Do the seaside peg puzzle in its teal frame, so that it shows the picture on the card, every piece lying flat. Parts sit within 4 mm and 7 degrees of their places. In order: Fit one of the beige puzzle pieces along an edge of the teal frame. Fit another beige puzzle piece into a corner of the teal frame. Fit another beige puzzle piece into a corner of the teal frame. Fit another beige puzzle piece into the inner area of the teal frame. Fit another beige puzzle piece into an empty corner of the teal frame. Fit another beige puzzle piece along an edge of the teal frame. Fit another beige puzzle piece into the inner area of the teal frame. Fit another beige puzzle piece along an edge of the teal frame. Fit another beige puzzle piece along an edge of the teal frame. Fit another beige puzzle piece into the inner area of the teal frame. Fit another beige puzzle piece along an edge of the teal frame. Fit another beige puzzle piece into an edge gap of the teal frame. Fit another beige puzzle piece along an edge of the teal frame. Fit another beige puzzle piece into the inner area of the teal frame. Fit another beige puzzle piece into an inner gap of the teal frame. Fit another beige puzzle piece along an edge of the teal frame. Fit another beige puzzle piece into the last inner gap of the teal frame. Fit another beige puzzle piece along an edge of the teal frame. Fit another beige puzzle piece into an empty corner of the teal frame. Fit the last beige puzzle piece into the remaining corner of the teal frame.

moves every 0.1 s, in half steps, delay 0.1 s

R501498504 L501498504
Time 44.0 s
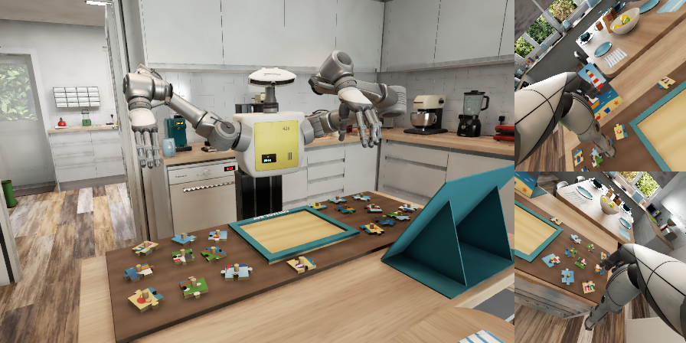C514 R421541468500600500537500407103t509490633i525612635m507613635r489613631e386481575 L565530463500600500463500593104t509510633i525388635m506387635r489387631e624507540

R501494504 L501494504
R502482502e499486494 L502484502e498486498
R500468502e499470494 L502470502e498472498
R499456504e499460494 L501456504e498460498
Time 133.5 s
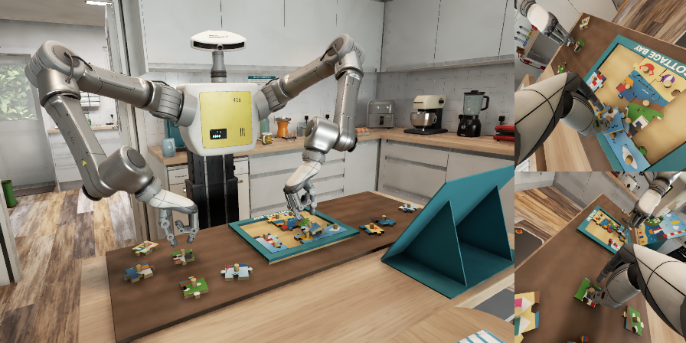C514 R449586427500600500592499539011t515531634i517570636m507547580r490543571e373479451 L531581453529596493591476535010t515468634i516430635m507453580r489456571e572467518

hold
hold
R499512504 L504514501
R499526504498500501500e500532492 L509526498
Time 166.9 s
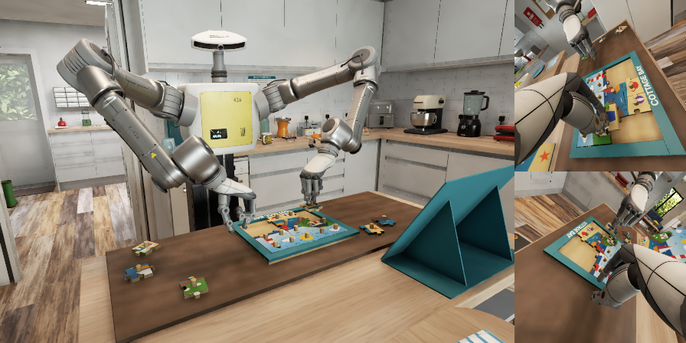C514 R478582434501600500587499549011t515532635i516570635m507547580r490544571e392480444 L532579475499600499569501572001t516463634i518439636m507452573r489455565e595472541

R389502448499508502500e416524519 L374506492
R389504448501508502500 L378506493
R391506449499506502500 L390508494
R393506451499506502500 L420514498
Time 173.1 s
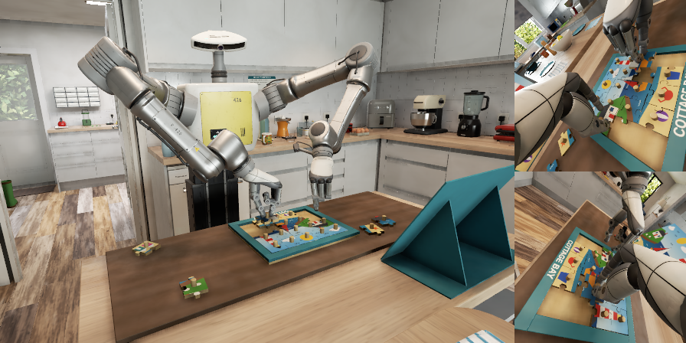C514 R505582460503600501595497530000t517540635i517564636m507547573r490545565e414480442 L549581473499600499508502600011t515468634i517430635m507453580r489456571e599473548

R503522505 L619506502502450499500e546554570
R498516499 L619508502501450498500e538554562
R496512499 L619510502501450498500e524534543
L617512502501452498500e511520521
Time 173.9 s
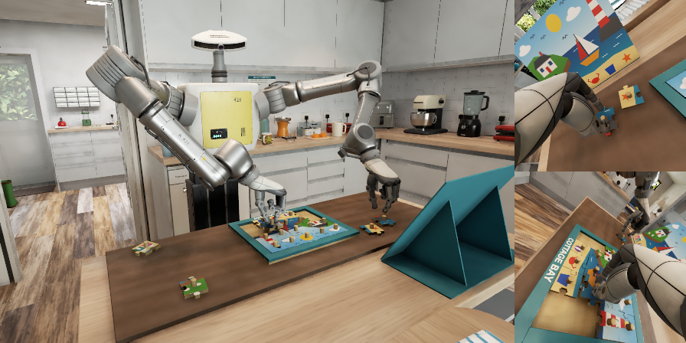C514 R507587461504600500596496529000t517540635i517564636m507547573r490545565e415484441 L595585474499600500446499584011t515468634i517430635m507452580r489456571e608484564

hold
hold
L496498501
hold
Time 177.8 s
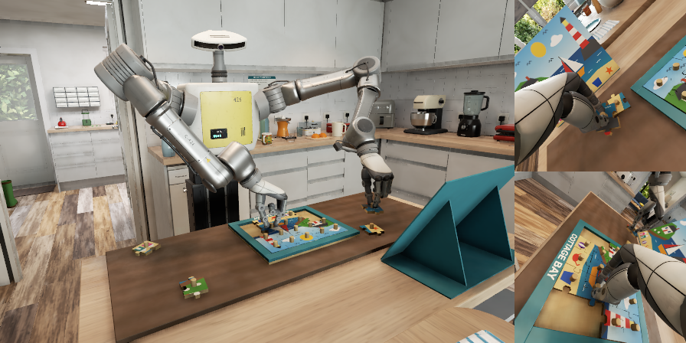C514 R507590462500600499595501530005t516536635i517567636m507547573r490545565e419483441 L580579470500600500487499599000t517460634i517437636m507452573r489455564e606478562

R498484501i500502500m500500502r500499505 L397490483501586502500
R496478499t500499500m500500502 L397492483501586504500
R490474489m500500502r500500502 L397492483499586504500
R481472477m500500502 L395494483499586504500
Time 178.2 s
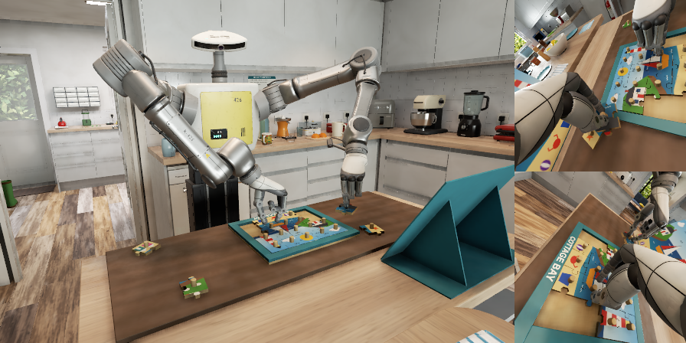C514 R506586461500600499595501530011t515532634i517570636m507547576r490544570e418480442 L559578466499600501548500588000t517460634i517437636m507452573r489455564e599471549

R462476449500502500500m500500502r500500501 L397496481499586502500
R446482422500506500500m500500502 L397498481501586502500e422488395
R435488407500506500500m500500502 L395498481501586504500e428512403
R433490402502506501500m500500502 L395502483501588504500e440542412
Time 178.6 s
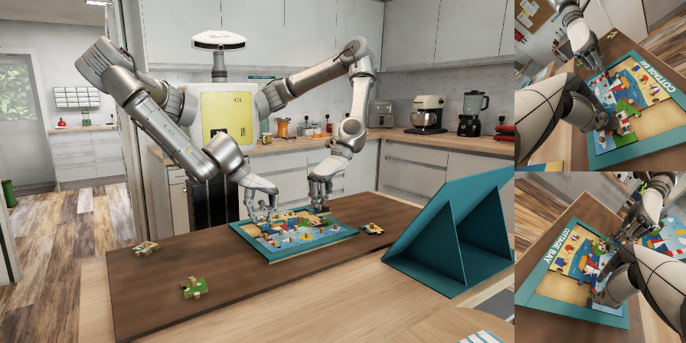C514 R496582446500600499596500527010t515532634i517570636m507547578r490544571e404480442 L538577462498600501590501543000t517460634i517437636m507452573r489455564e584467529

R433492402500506500500m500500502 L397506483499588504500e449566418
R435496402500506500500 L400508486499586504500e441572418
R437500403500506500500 L400508486499586504500e419564415
R434502404500506500500 L399508484499586504500e400560416
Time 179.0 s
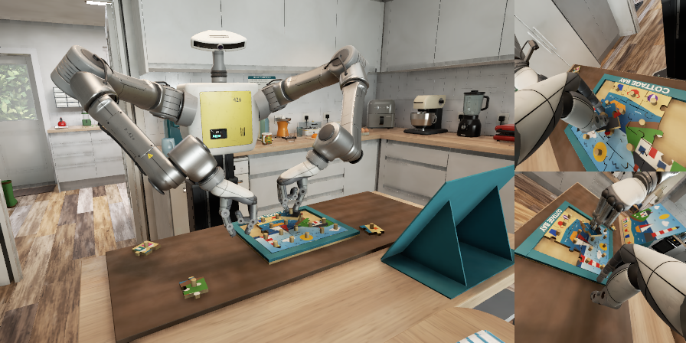C514 R482582425500600500597500523010t515532634i517570636m507547580r490544571e391484443 L516579459497600502598503480000t517460634i517437636m507452573r489455564e571479513

R434506404500506500500 L399508482499582504500e394568423
R434510404499506502500 L408510486499576502500e391564434
R438512405 L436516492499556502500e413556454
R444510415498504501500 L462520496499534502500
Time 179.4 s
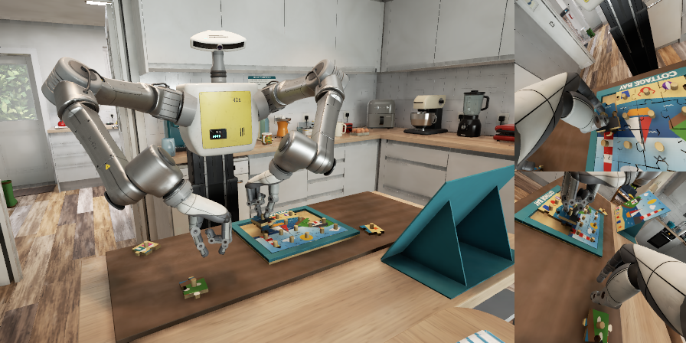C514 R467584403500600501598500520010t515532634i517570636m507547580r490544571e387491444 L497582455496600503574505433000t517460634i517437636m507452573r489455564e550490500

R462508440498504499500 L485522502
R478502465 L497520505498504499500e489530493
R491500487499502502500 L503516505498500499500t500494499i501507498e502530499
L501510502e501528498
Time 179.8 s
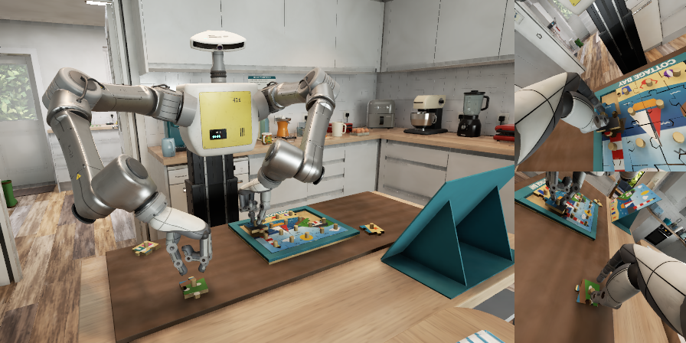C514 R461585394500600500598500518010t515532634i517570636m507547580r490544571e387495443 L495586455496600503569505428000t517460635i517437636m507452573r489455564e547496498

Le497522497
hold
hold
L501498504
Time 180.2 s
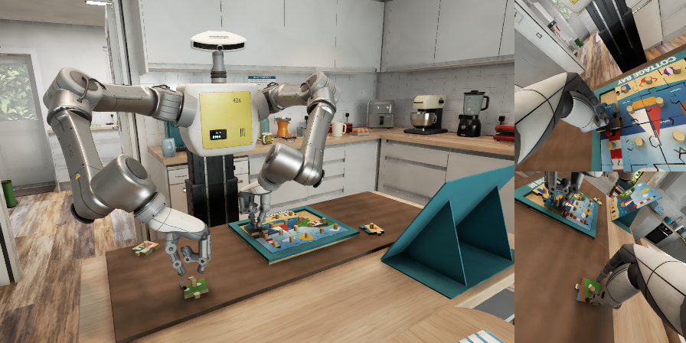C514 R461586394500600500598500517010t515532634i517570636m507547580r490544571e387495443 L495587455496600503569505428000t517461635i517437636m507452573r489455564e548497498

hold
hold
R503498505 L503498505
R505498505 L505498505
hold
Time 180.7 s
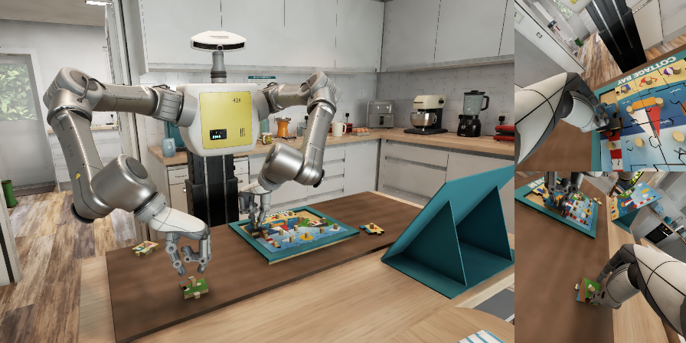C514 R461586394500600500598500517010t515532634i517570636m507547580r490544571e387495443 L496587455496600503569505428000t517461635i517437636m507452573r489455564e548497498

hold
L501498504
hold
R499502502 L501498504501500498500
R501516502 L499500504500498494500
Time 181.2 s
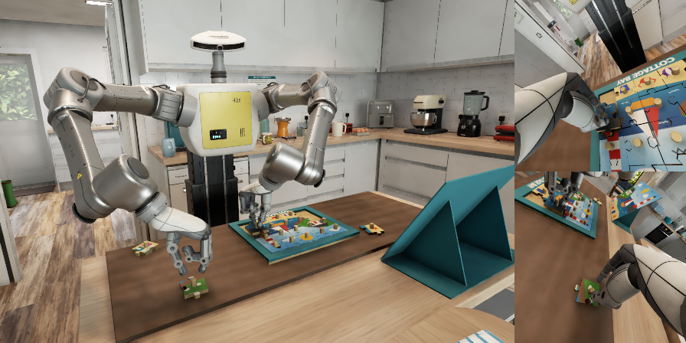C514 R462586394500600500598500517010t515532634i517570636m507547580r490544571e387495443 L496587455497600503569504428000t517461635i517437636m507452573r489455564e548497498

R501526504 L497502505498498493500
R499524504 L497502503497498495500
R499516504t501503500i500496500 L499502504
R501510504t501505500i500494500 L501506504500500500500
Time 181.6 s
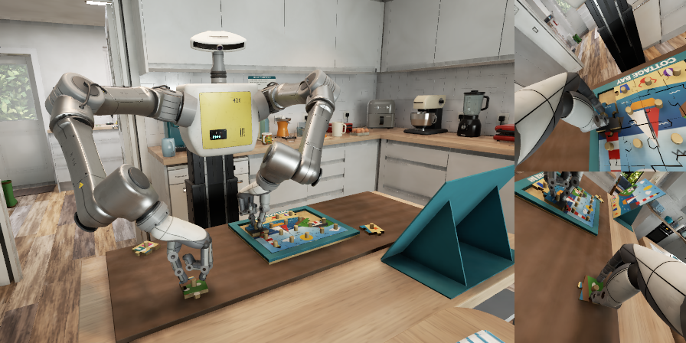C514 R462591394500600500598500517009t516532634i517569636m507547580r490544571e388498443 L496588455500600502571501429000t517461635i517437636m507452573r489455564e547496498

Rt501505500i500494500 L501508504e499526498
Rt501505500i501494500
R501498502t501504500i501494500
Rt500500499i501494500 L501500504
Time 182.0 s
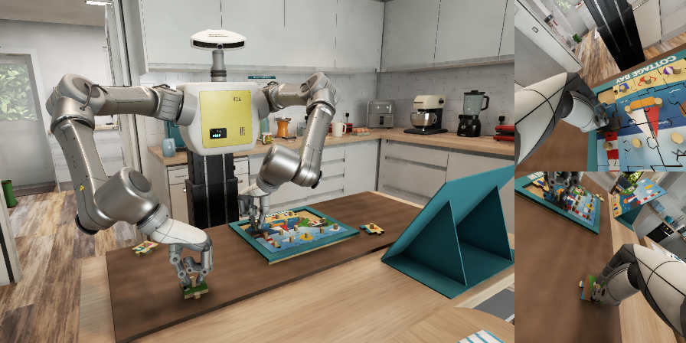C514 R462592394500600500598500517001t516537635i517563636m507547580r490544571e388499443 L496589455500600502570501429000t517461635i517437636m507452573r489455564e548498498

Rt500504498i500495498m500500499r500500499
Rt501506498i501495497m500500497r500500497
R499496502t501509499i501495498m500500496
R501490504t501508499r500500497
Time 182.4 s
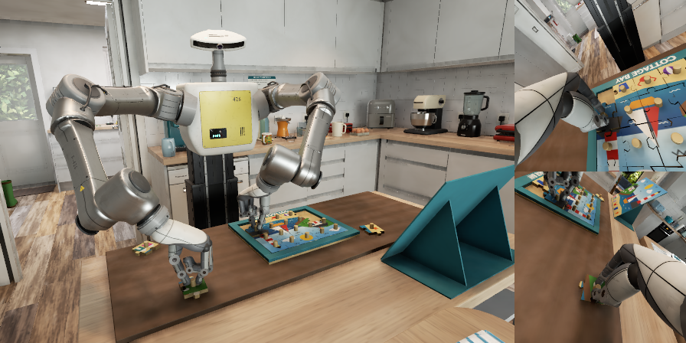C514 R462592394500600500598500517001t516538634i517562636m507547578r490544569e388499443 L496589455500600502570501429000t517461635i517437636m507452573r489455564e548498498

R501484504t501506499m500500497r500500497
R501478504i501492498m500500497
R499478504m500500497r500501498
R499486504
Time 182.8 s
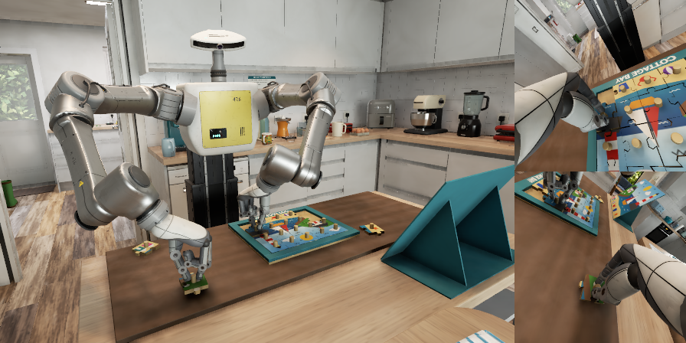C514 R462589394500600500598500517000t516538635i517562636m507547574r490544566e387496443 L496589455500600502570501429000t517461635i517437636m507452573r489455564e548498498

hold
R501496502
hold
hold
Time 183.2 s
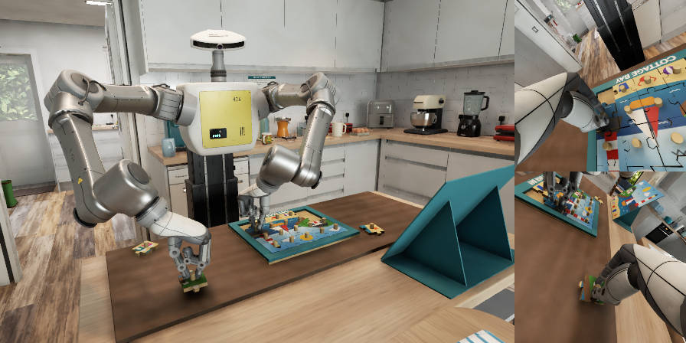C514 R462588394500600500598500517000t516538635i517561636m507547573r490545565e387496443 L496589455500600502570501429000t517461635i517437636m507452573r489455564e548498498

L500504506491498502500t500494498i501506498
L502508509484498504500t500498499i500502499
L502508509488498505500t500501500i500499500
hold
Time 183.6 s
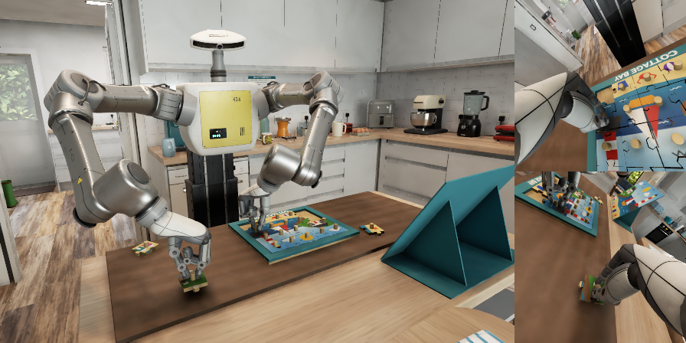C514 R462588394500600500598500517000t516538635i517561636m507547573r490545565e387496443 L496591456498600495571498430001t516462635i517437636m507452573r489455564e552497500

L501498502i500499500
L501494502t500501500i500498500
R499486502 L499490502t500502500i500497500
R503474505 L501488504t499506500i499494500m500500501r500500501
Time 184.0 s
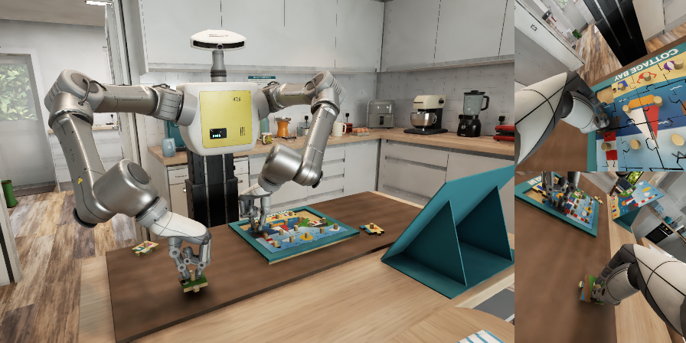C514 R462587394500600500598500517000t516538635i517561636m507547573r490545565e387495443 L496590456498600495571498430004t516463635i517435636m507452573r489455564e552496500

R511464515 L501484504t499506499i499494500m500501504r500501504
R523464529 L503480505i499497500m500502504r500501505
R550470554500498500500 L514474504500498500500t500502499m500501504r500501505
R572482581 L534470505500492500500
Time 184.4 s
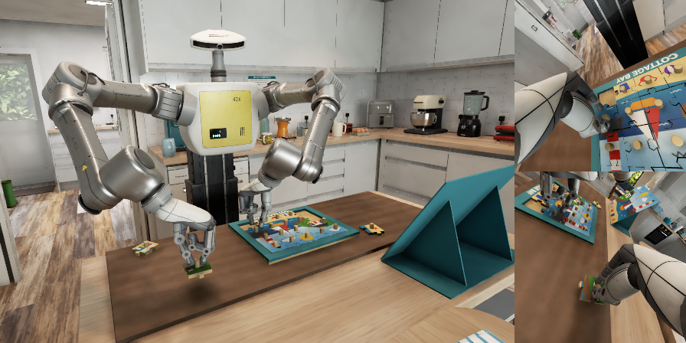C514 R467581400500600500598500518000t516538635i517561636m507547573r490545565e387490444 L497586456498600495572498430011t515469634i516430636m507454577r490456569e553493501

R585486595500498500500 L571474506500484500500m499500502r500500502
R590486598500496500500 L601482508502478501500t500499500m499499502
R592488600 L622488509504474501500
R590490600501498498500 L626490508504472501500
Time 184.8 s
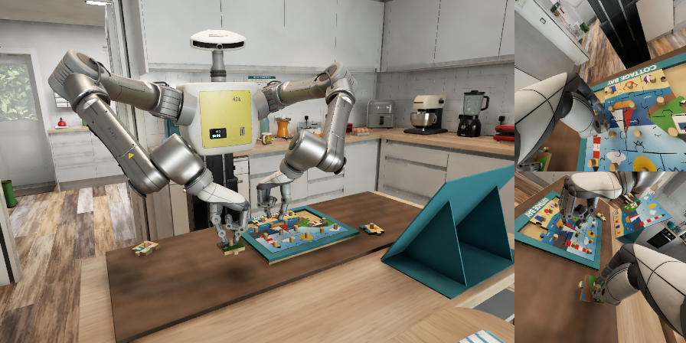C514 R486579420499600500598501520000t516538635i517561636m507547573r490545565e395483443 L516582457498600496581499442011t515468634i516430636m507453580r489456571e567490508

R588492599501498498500 L624494508502472499500
R586496599501496498500 L622496509502472499500e553504541
R588496599 L624498510502472499500e548506539
R588498597500498500500 L626502508502472499500
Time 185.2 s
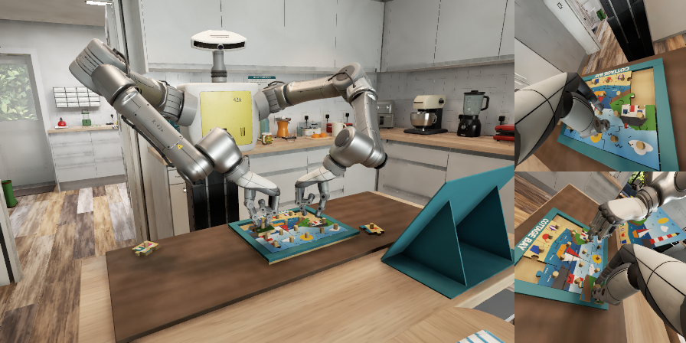C514 R504578440500600500598500521000t516538635i517561636m507547573r490545565e410479442 L542582458499600498592500460011t516468634i516430636m506453580r489456571e581490518

R592500598498496499500 L626508508502472499500
R590504600 L626512510502472499500
R590506600 L622512507502472499500e533548531
R586506597501498498500 L612512506502474499500
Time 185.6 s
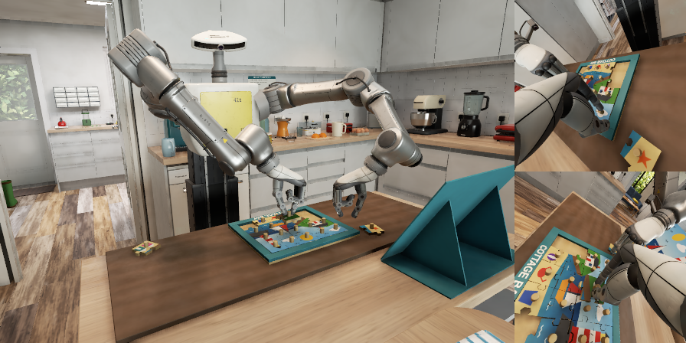C514 R524579460500600499597500523000t516538635i517561636m507547573r490545565e433474445 L569584459499600499598501480011t516468634i516430636m506453580r489456571e590496527

R584508596501496498500 L581510507501482498500
R576508588 L543504503501490498500
R553514566 L514500502
R529518539499498498500
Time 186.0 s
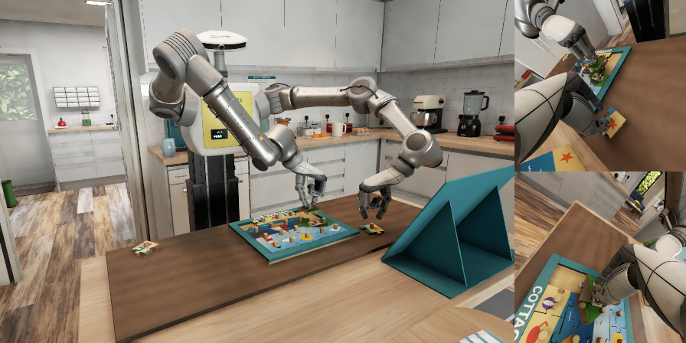C514 R541582478500600499597500525000t516538635i517561636m507547573r490545565e454473452 L582586459499600500599501489011t516468634i516430636m506453580r489456571e592500529

R511522515
R501522504
R498516499 L498498501
R498508499
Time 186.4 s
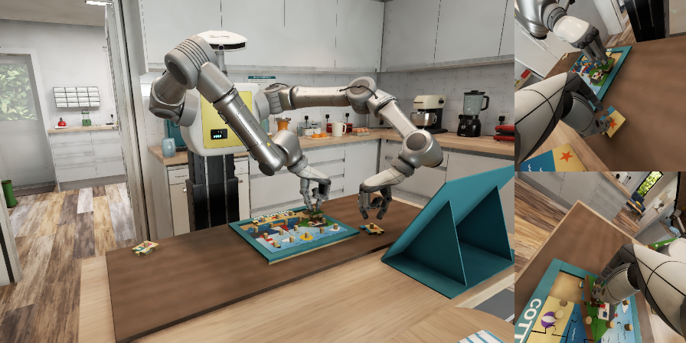C514 R542586480500600499597500526000t516538635i517561636m507547573r490545565e457478452 L582586459500600500599500489011t516468634i516430636m506453580r489456571e592500529

R498504501
hold
R496498501
hold
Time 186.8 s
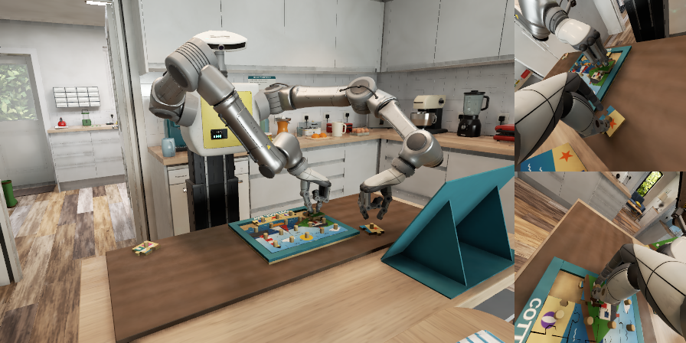C514 R542587480501600499597500526000t516538635i517561636m507547573r490545565e457478452 L582586459500600500599500489011t516468634i516430636m506453580r489456571e592500529

hold
hold
R496498501 L494496500
R494498498 L492496500
R494498498
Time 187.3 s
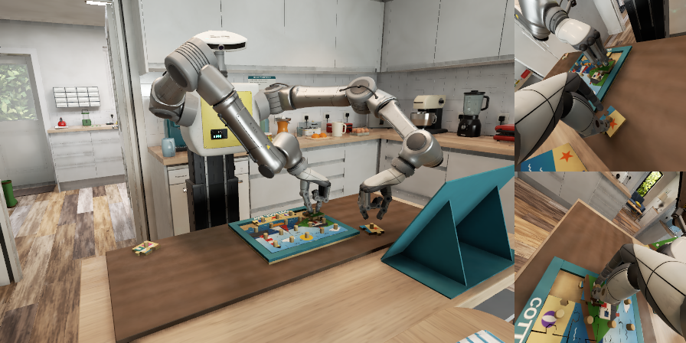C514 R542587480501600499597500526000t516538635i517561636m507547573r490545565e457478452 L581586459500600500599500489011t516468634i516430636m506453580r489456571e592500529

hold
hold
L498500501
R496500501 L498512501
R496502501500502500500 L497524503i501501500
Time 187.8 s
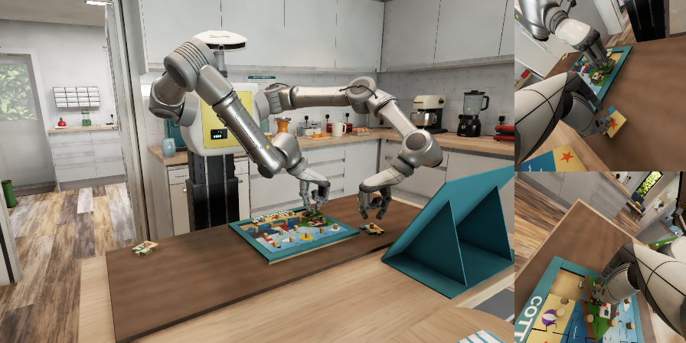C514 R542587480501600499597500526000t516538635i517561636m507547573r490545565e456478452 L581586459500600500599500489011t516468634i516430636m506453580r489456571e592501529

R496504501 L497526503
R498504501 L496520501t500499500i500503500
R496502501 L496512501t501496500i500506500
L497506503i500506500
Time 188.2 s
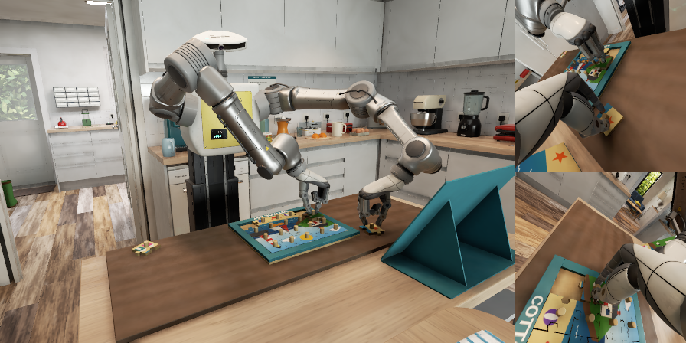C514 R542588480500600499597500525000t516538635i517561636m507547573r490545565e457479452 L581591459500600500599500489009t516468634i517432636m506453580r489456571e591505528

R498498499 Lt501496500i501506499
Lt501496500i501506500
R499498502 Li500506500
R499500504 Lt500499499i500502499
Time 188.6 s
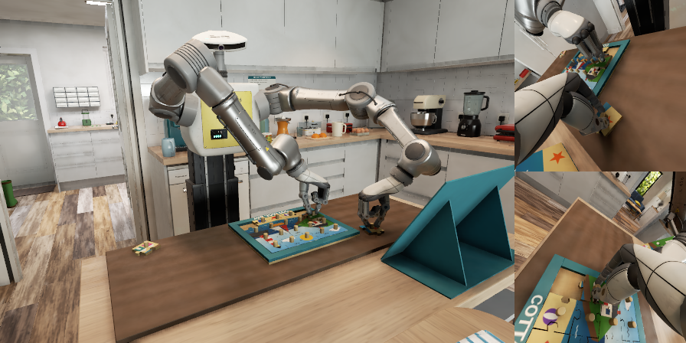C514 R542588479500600499597500525000t516538635i517561636m507547573r490545565e457479452 L581592459500600500599500489002t516464634i518438636m506453580r489456571e591505528

R497500503 Lt500496498i500504497m500500497r500500498
Lt500495498r500500497
R496500501t503506498i501494498r499500499 L496494501t501492499i501506499m500500497r500500497
R496502501 L496486501t501493499m500500497r500500497
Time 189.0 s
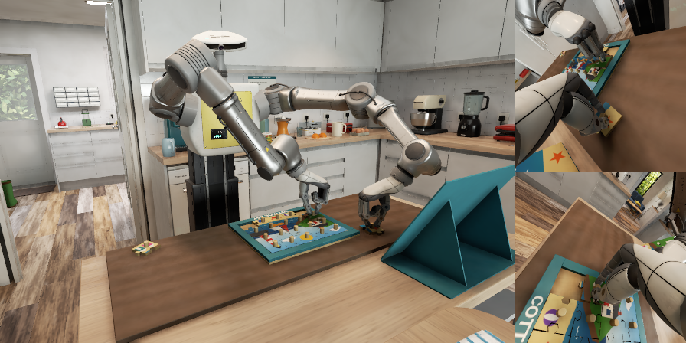C514 R542589480500600499597500525000t516538635i517561636m507547573r490545565e457480452 L581592459500600500599500489002t516463634i517439635m506452578r489456569e591505528

L498478501t500494499m500500497r500500497
L497476503t500495499i501507498m500500497
Rt502506499 L497482503t500495499m500500497r500499498
Rt502506499 Lt500495499i501506498m500500498
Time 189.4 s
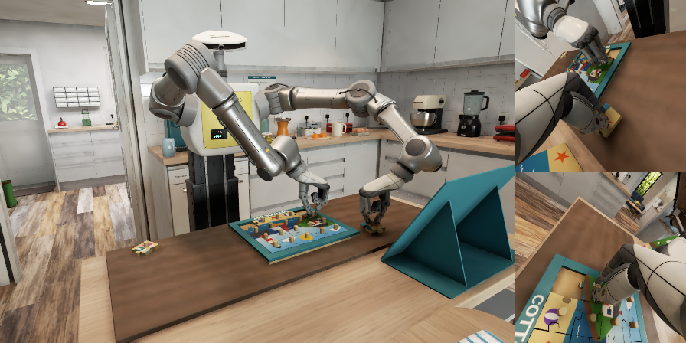C514 R541589480500600499597500525000t516538634i517561636m507547573r489545564e457480452 L581588459500600500599500489001t516463634i517439636m506452574r490456566e592502529

Rt503506499 Li501505498
R498500499t503506498
Rt502505499i500495499 Lt500495499m500500501
R498504501502498501500t501501500i500498500
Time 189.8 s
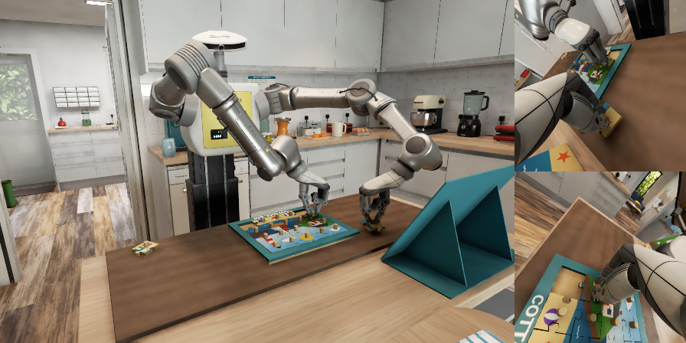C514 R542589480500600499597500525000t516538634i517562636m507547573r489545564e457480452 L581588459500600500599500489001t516463635i518440636m507452573r489455565e592502529

R497508503t500499500i500500499
R498508501502498501500i500500499 Lt500494498
R498504501t500499500i500501500
R498496501t500499500i500502500
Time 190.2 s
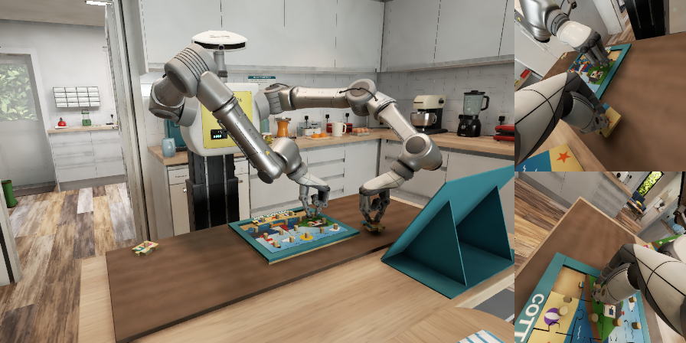C514 R542591480500600500597500526002t516536635i517562636m507547573r489545564e456482451 L581588459500600500599500489001t516463635i518440636m507452574r489455565e592502529

R498492501t500497500i500504500
R498490501t499494500i499508500m500500502r500499502
R498490501t499495500i499507500r500499504 L496496501
R496484501t500498500i499504500m500500502r500499505 L496484501
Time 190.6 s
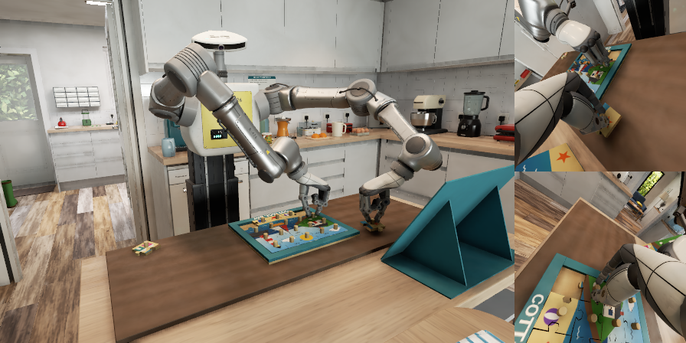C514 R542590480500600500597500526009t515532635i517567636m507547574r489544565e456481451 L581588459500600500599500489000t516463634i518439636m507452574r489455565e592502529

R494478500m500500502r501500504 L493472502498498499500
R485474496m500500502r501500503 L482464504499490498500
R467472491500498500500m500500502 L463462507501480498500
R433478478500494500500m500500502r500500501 L424466507501460498500
